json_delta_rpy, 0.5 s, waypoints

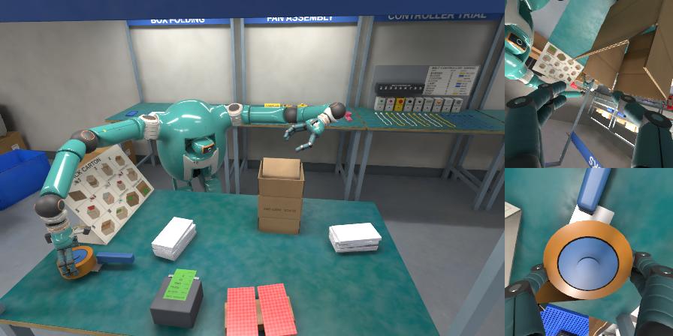R 535 -600 54, 0 1 -100, 100 -10 0, 98, tips 0 -59 146, 12 57 147, -12 55 147. L 561 290 333, -14 -85 -51, 94 5 -33, 67, tips 0 43 145, 12 -41 147, -12 -42 147. Base. Camera 1420 -347 765, -79 40 -46, 46 89 -1

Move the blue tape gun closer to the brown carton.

{"right": {"position": {"x": 0.3, "y": 0.8, "z": 46.5}, "rotation": {"roll": 0.1, "pitch": 0.0, "yaw": 0.0}, "grip": 0.66, "thumb": {"thumb_x": 0.0, "thumb_y": 27.4, "thumb_z": -0.1}, "index": {"index_x": 0.0, "index_y": -23.0, "index_z": 0.0}, "middle": {"middle_x": 0.0, "middle_y": -21.9, "middle_z": -0.1}}, "left": {"position": {"x": -0.8, "y": 0.6, "z": 0.4}, "rotation": {"roll": 0.0, "pitch": -0.1, "yaw": 0.0}, "thumb": {"thumb_x": 0.0, "thumb_y": 0.4, "thumb_z": 0.0}, "index": {"index_x": 0.0, "index_y": -0.8, "index_z": 0.0}, "middle": {"middle_x": 0.0, "middle_y": -0.3, "middle_z": 0.0}}, "base": {"forward": -0.1, "left": 0.0, "turn_left": 0.0}}
